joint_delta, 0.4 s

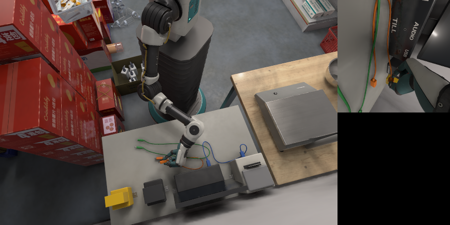R joints 2 29 87 -33 -91 11, 313 -577 914, -63 -62 -47, 75 -64 -17, 0, tips 15 35 124, 17 56 126, 6 45 63, -10 42 56, -22 42 51. Torso joints 408. Base. Camera 412 -649 1844, -23 29 -93, 82 58 -3

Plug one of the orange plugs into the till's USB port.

R477480539486515327499t504523490i503476489m500500500r500500500l500500500 B500500500
